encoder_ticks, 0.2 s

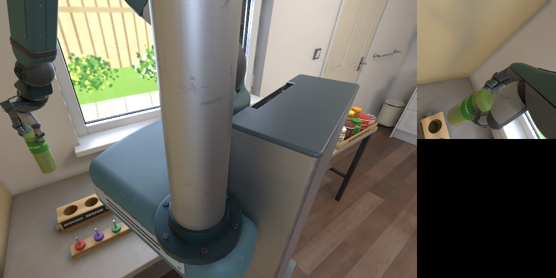R joints -16 40 111 -8 0, 600 167 1176, 0 0 -100, 96 27 0, 38, tips 14 20 124, 22 74 125, 4 74 125. Torso joints 954. Base. Camera -153 281 1518, 51 -68 -53, -79 -61 2
1870,2499,3313,1957,2047,38,14,20,124,22,74,125,4,74,125,954,0,0,2048

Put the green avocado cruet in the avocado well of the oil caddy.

1869,2497,3315,1957,2048,24,16,43,118,20,57,121,4,66,123,928,0,0,2048
